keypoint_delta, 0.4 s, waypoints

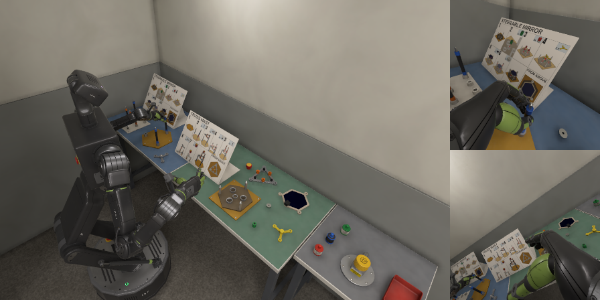R -127 764 784, -33 31 89, 94 0 35, 96, tips 15 -12 123, 21 106 124, 4 106 125, -13 107 122, -28 104 102. L -381 1016 1581, 68 70 21, 29 1 -96, 9, tips 15 -33 125, 24 -57 125, 7 -56 126, -10 -42 58, -21 -41 52. Base. Camera 1141, 3 63 78, 100 -4 0

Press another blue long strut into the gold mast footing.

R500500500t500500500i500500500r500500500 L501510500497500508502501491t503469486i497513494m498516491r500499499l500500500 B500500500
